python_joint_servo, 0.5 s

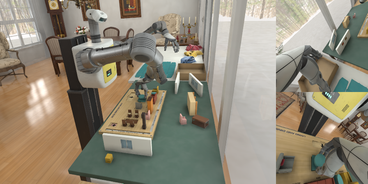R joints 100 42 -117 117 -39 41 81, 339 -22 53, -1 0 -100, -87 50 1, 42, tips 14 20 134, 26 78 135, 7 79 135, -11 47 60. L joints -6 81 34 115 99 -83 -8, 473 540 236, 0 0 -100, -87 50 0, 104, tips 9 10 133, 25 -112 135, 6 -113 135, -11 -113 131. Torso joints 638. Base. Camera 645 -1125 596, -26 87 -41, 96 25 -8
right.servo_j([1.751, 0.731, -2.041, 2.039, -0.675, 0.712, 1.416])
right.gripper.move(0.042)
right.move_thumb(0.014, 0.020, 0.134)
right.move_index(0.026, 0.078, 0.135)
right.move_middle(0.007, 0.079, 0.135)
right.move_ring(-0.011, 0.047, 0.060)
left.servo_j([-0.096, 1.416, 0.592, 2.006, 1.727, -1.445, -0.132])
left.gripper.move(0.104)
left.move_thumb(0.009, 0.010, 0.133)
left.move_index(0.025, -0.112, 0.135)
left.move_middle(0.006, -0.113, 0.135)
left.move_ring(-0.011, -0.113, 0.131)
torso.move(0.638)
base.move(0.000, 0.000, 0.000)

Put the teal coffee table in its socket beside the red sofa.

right.servo_j([1.740, 0.726, -2.045, 2.037, -0.689, 0.699, 1.407])
right.gripper.move(0.027)
right.move_thumb(0.015, 0.050, 0.126)
right.move_index(0.024, 0.063, 0.132)
right.move_middle(0.006, 0.064, 0.131)
